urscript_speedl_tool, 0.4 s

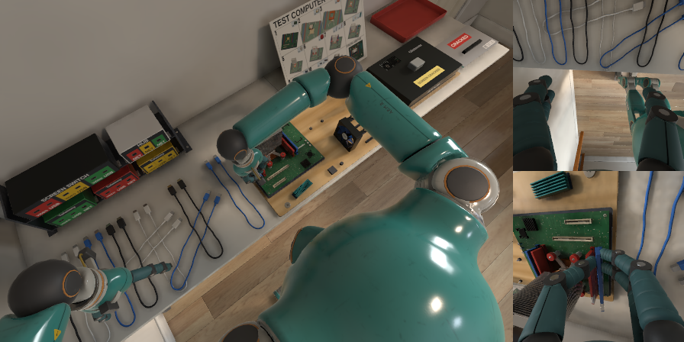R -34 713 334, 20 97 15, -78 25 -57, 2, tips 0 -10 145, 12 9 147, -12 9 147. L -291 578 1, 0 100 0, 81 0 58, 126, tips 0 75 145, 12 -74 147, -12 -74 147. Base. Camera 795, -5 90 43, 100 5 0

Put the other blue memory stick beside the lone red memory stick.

speedl(in_tool([-0.026, 0.000, 0.012, 0.00, 0.00, 0.00]), a=5) # right
rq_move(255) # right
set_thumb([0.000, 0.000, 0.000]) # right
set_index([0.000, 0.000, 0.000]) # right
set_middle([0.000, 0.000, 0.000]) # right
speedl(in_tool([0.000, 0.000, 0.000, 0.00, 0.00, 0.00]), a=5) # left
rq_move(0) # left
set_thumb([0.000, 0.000, 0.000]) # left
set_index([0.000, 0.000, 0.000]) # left
set_middle([0.000, 0.000, 0.000]) # left
set_base([0.000, 0.000, 0.000])
